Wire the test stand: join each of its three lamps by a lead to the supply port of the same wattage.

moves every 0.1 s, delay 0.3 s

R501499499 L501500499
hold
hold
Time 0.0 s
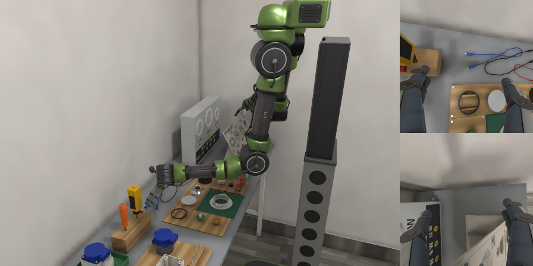C522 R576674757492591541592522468126t500425646i512574647m488574647e599626642 L450688551461584538544481588126t500575645i512426647m488426647e549629514

hold
L500499499
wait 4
R502497498t500501500i500499500m500499500 L503499499
R507490493500502500500t500509500i500491500m500491500 L511494496
R515481486500503500500t500512500i500488500m500488500 L522489492
R527467477501506500500t500511499i500489499m500489499 L537481487
R537456470500508500500t500510499i500490499m500490499 L548476484
R543448465500509500500t500511500i500489500m500489500 L546476485
R545446464500509500500t500512500i500488500m500488500 L536481488
R544446463500510500500t500512500i500488499m500488499 L520489493
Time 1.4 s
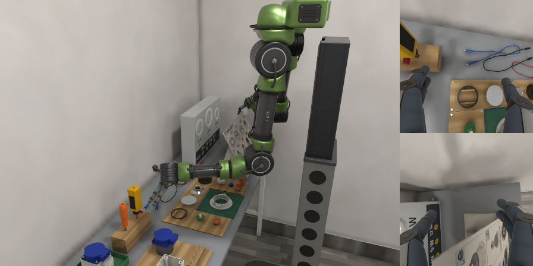C522 R580669754494591541591522465108t500437646i512562647m488562647e599627638 L455685549461584538544481588126t500575645i512426647m488426647e555630514

R543447464500510500500t500512495i500488494m500488494
R540450466499509500500t500512490i500487489m500487489
R537454469499508500500t500513485i500487486m500487486
R531462475499507500500t500512489i500489490m500489490 L501500499
R525471480500505499500t500511494i500490495m500490495
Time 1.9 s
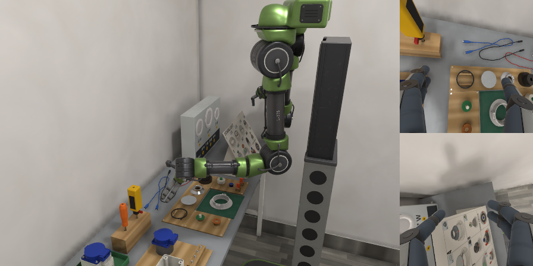C522 R598647739499590543585523453072t500454644i512544645m488544645e601629626 L469678545460584538544481588126t500575645i512426647m488426647e569629515

R516482488500503499500t500510498i500491498m500491498
Rt500506499i500494499m500494499
Rt500506499i500494499m500494499
Rt500503498i500498499m500498499
Rt500510495i500493497m500493497
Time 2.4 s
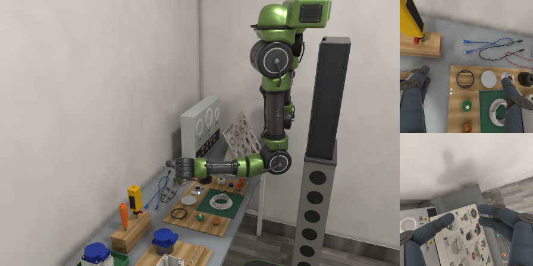C522 R610632728503591542581523446035t500473630i512525631m488525631e602629624 L469678545461584538544481588126t500575645i512426647m488426647e569629515

Rt500503499i500498500m500498500
Rt500507497i500494498m500494498
Rt500497503i500501502m500501502
R502499498 L501499498
hold
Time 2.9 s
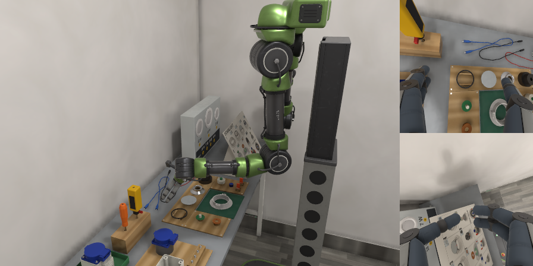C522 R610632728503591542581522445018t500483627i512518629m488518629e602629624 L469678545461584538544481588126t500575645i512426647m488426647e569629515

hold
hold
L501499499
R500494499e500495500 L501495499e501495500
R500487499e500488500 L501488500e500488500
R501480500e500481500 L501481500e500481500
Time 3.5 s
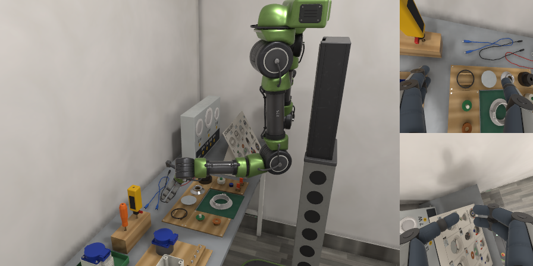C522 R610632728503591542581522445022t500480630i512519631m488519631e602629624 L469678544461584538544481588126t500575645i512426647m488426647e569629515

R501481499e500480500 L501481499e500480500
R501487499e500486500 L501487499e500486500
hold
hold
hold
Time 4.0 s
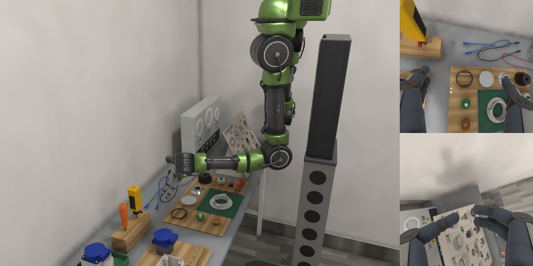C522 R610626728503591542581522445022t500480630i512519631m488519631e602625624 L469673544461584538544481588126t500575645i512426647m488426647e569624515

hold
B502502506
B506506517
B510510532
B514515546
B518519558
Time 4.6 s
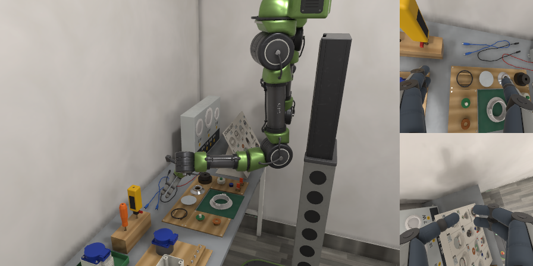C522 R608625728503591542581522446022t500480630i512519631m488519631e601623624 L469672543460584537543481588126t500575645i512426647m488426647e569623515

B521523566
B522525572
B523526574
B522525574
B521523570
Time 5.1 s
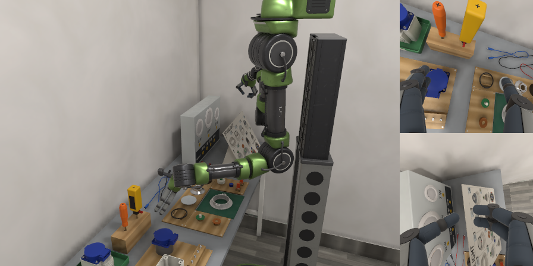C522 R563625721495591542590522463022t500480630i512519631m488519631e579623618 L462672512454584529525481595126t500575645i512426647m488426647e566623505

B519521564
B516518554
B513514542
B509509528
B504504513
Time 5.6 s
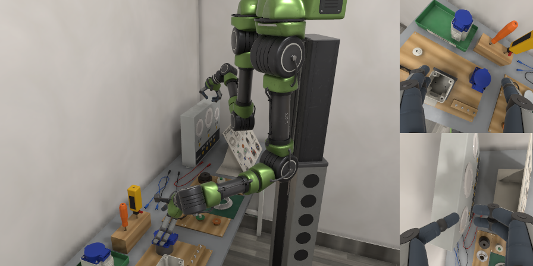C522 R508625698484591539597522487022t500480630i512519631m488519631e549623603 L464672471448584517500481598126t500575645i512426647m488426647e566623491

hold
hold
hold
hold
hold
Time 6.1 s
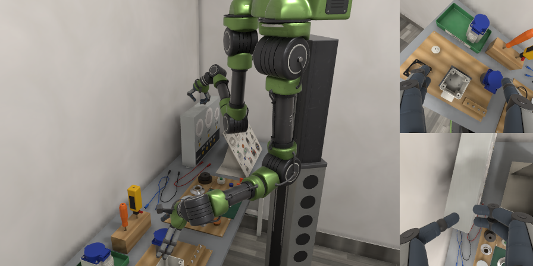C522 R495625690482591538597522494022t500480630i512519631m488519631e540623596 L466672460447584513493481598126t500575645i512426647m488426647e567623486

hold
hold
hold
hold
R505507492501492497500
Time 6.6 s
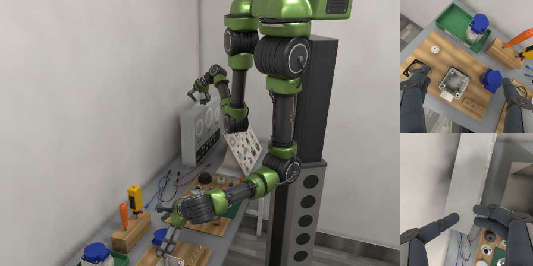C522 R495625690482591538597522494022t500480630i512519631m488519631e540623597 L466672460447584513493481598126t500575645i512426647m488426647e567623486

R507517482502484492500
R512530468505472487500
R515540458507462483500
R515547453508456480500
R511550453508454479500
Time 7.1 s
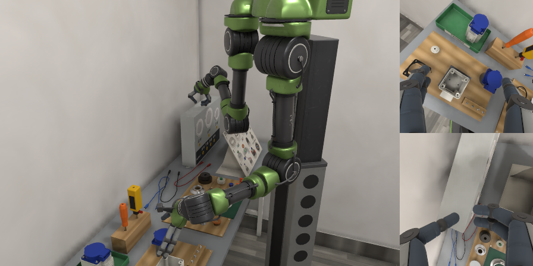C522 R496629687482591537598517505022t500480630i512519631m488519631e541623595 L466672461447584513493481598126t500575645i512426647m488426647e567623486

R503553457508453479500
R495554462509453479500
R487555466509453479500
R482555469508454479500
R479554470507453479500
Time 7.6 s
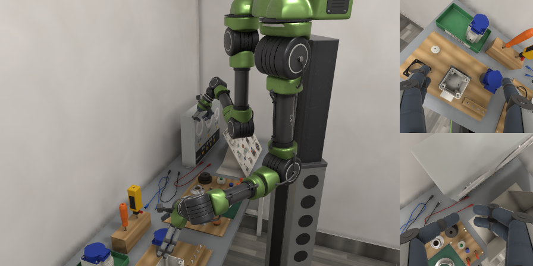C522 R500649668486591538577486562022t500480630i512519631m488519631e544623581 L466672460447584513493481598126t500575645i512426647m488426647e567623486

R478553470507453479500
R478552470506453479500
R478551470505453479500
R479550471503452480500
R480549472501452481500
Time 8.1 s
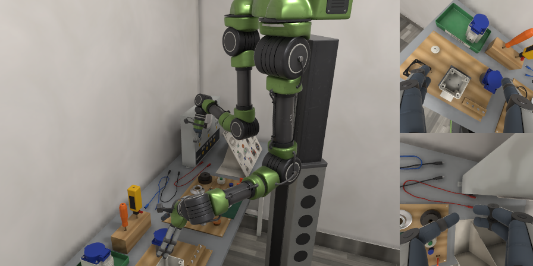C522 R491672656488591539513462592022t500480630i512519631m488519631e548623579 L466672460447584513493481598126t500575645i512426647m488426647e567623486

R480548472499452482500
R481546472498452482500
R481542472496452482500
R482538472494452482500
R483533473492453483500
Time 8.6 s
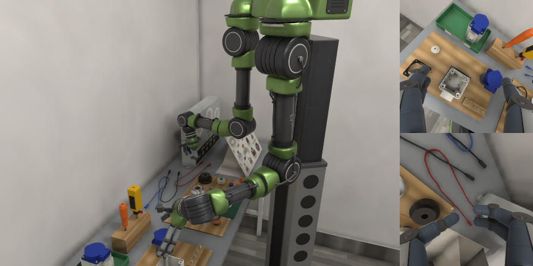C522 R482693644489593534442466574022t500480630i512519631m488519631e546623585 L466672460447584513493481598126t500575645i512426647m488426647e567623486

R485530475491456484500
R488525479491464488500
R491521484493473491500
R495515490495484495500
R498509495
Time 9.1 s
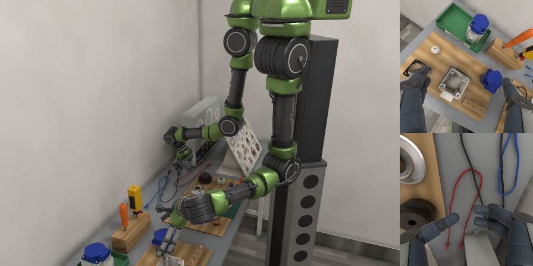C522 R474709632495598518403491520022t500480630i512519631m488519631e535623592 L466672460447584513493481598126t500575645i512426647m488426647e567623486

R500505499
R501502500
hold
hold
R501505499t500504500i500496500m500496500
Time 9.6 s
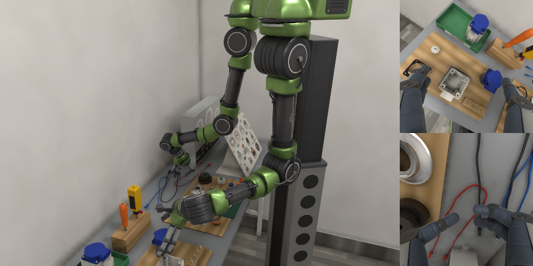C522 R472714629498599512400498502022t500480630i512519631m488519631e528622594 L466672460447584513493481598126t500575645i512426647m488426647e567623486

R501511498t500505500i500495500m500495500
R500516498t500505500i500495500m500495500
R500517499t500505500i500495500m500495500
R500517500t500505500i500495500m500495500
R501516500t500505500i500495500m500495500
R501514500t500505500i500495500m500495500
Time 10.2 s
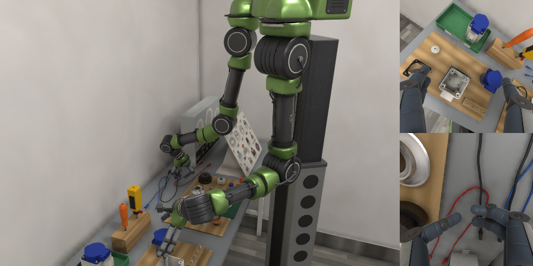C522 R472718629498599512400498502013t500484630i512515631m488515631e527622595 L466672460447584513493481598126t500575645i512426647m488426647e567623486

R501511500t500505500i500495500m500495500
R500508500t500501500i500499500m500499500
R501506500t500503498i500497498m500497498
Rt500506496i500495497m500495497
Rt500509495i500493497m500492496
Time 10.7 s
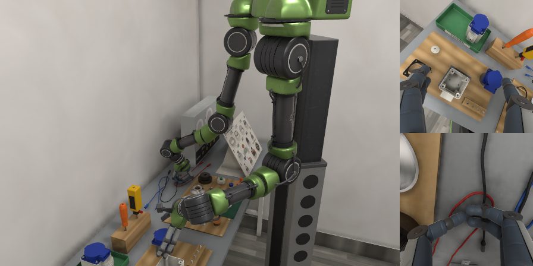C522 R472724629498599512400498502000t500492630i512508631m488508631e522621596 L466672460447584513493481598126t500575645i512426647m488426647e567623486

hold
hold
Ri500495499
hold
hold
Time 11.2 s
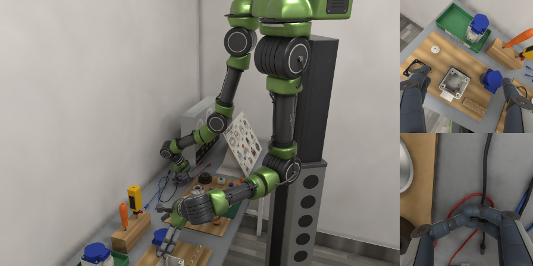C522 R471725629498599512400498502000t500497626i512504628m488503629e521621597 L466672460447584513493481598126t500575645i512426647m488426647e567623486

R503501499
R502501499
R498501497m500495497
R493501493
R487501487
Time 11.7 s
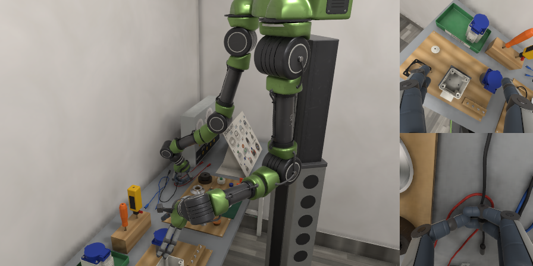C522 R471725629498599512400497502000t500497626i512504628m488503629e521621597 L466672460447584513493481598126t500575645i512426647m488426647e567623486

R483501480t500506497i500496499
R482501471
R483501463
R485501459m500495497
R487501458
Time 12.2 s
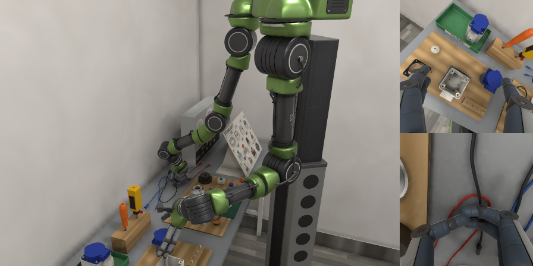C522 R468725626498599512400498502000t500497626i512502628m488503629e518620597 L466672460447584513493481598126t500575645i512426647m488426647e567623486

R488501460
R489501464
R492501471i500495498
R494501479
R497501488
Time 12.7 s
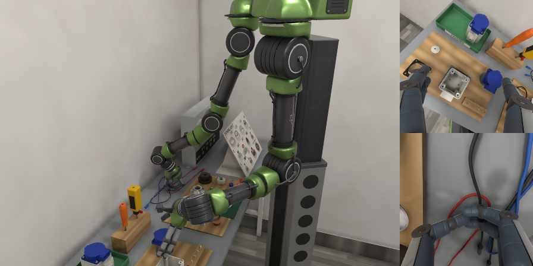C522 R460725610498599513400498502000t500497627i512502628m488503629e513619593 L466672460447584513493481598126t500575645i512426647m488426647e567623486

hold
hold
hold
R504490503
R508477509499500501500t500502498i500500499m500499499
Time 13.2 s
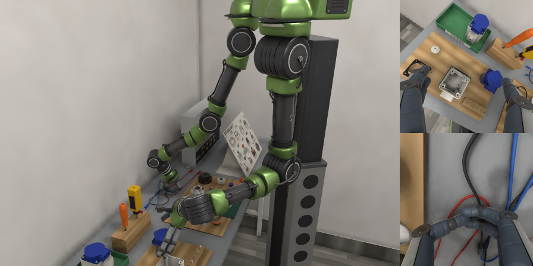C522 R457725602498599512400498502000t500497627i512502628m488503629e510618591 L466672460447584513493481598126t500575645i512426647m488426647e567623486

R517465523499500502500t500491501i500509501m500509501
R526460538498500502500t500482503i500517502m500517502
R535467551t500481503i500517502m500517501
R540478559
R543489563m500505500
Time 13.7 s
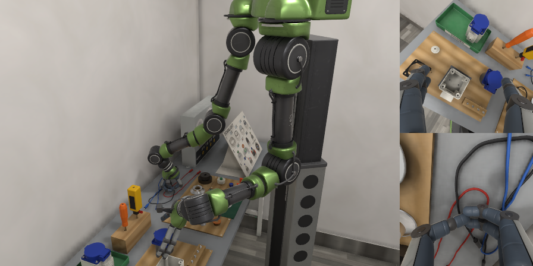C522 R459720605497599511400497502000t500496627i512505629m488505629e518620591 L466672460447584513493481598126t500575645i512426647m488426647e567623486

R543496565501500499500
R544502565502500498500
R543506563
R540508557503500498500
R534508549
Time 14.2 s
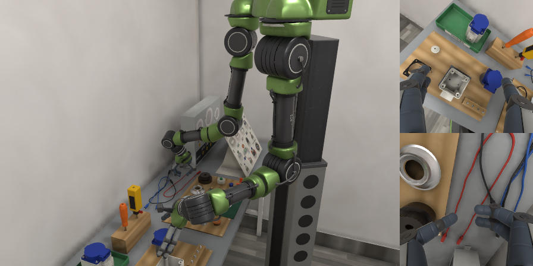C522 R475711628496599509400496502027t500477630i512521631m488521630e534623592 L466672460447584513493481598126t500575645i512426647m488426647e567623486

R526509537502500498500
R518510526
R511509515
R506507507
R502504502
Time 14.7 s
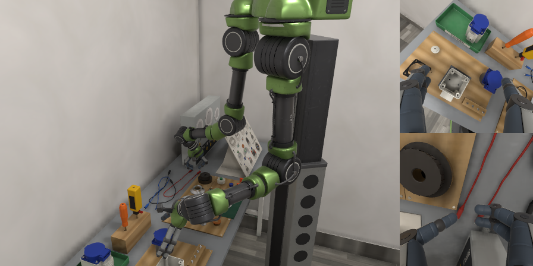C522 R491714650498599511400498502028t500477630i512521631m488521630e535623594 L466672460447584513493481598126t500575645i512426647m488426647e567623486

R501502500
hold
hold
R501507501501499500500
R500515501
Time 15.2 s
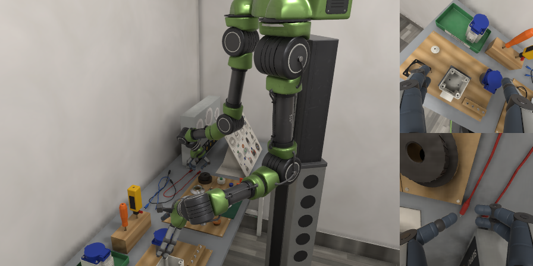C522 R493717654499599512400499502028t500477630i512521631m488521630e534623596 L466672460447584513493481598126t500575645i512426647m488426647e567623486

R501519501
R501518501500500501500
R501515500
R501512500
hold
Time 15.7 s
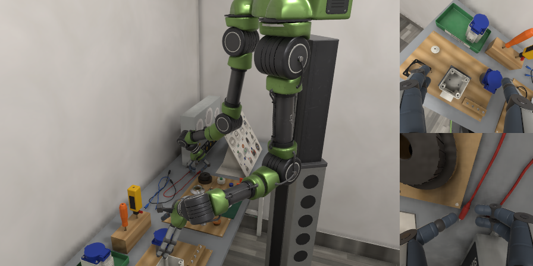C522 R493722654499599513400499501028t500477630i512521631m488521630e532622598 L466672460447584513493481598126t500575645i512426647m488426647e567623486

R501504499
Rt500504501i500495500m500495500
hold
Rm500495500
Rt500503501i500496500m500495500
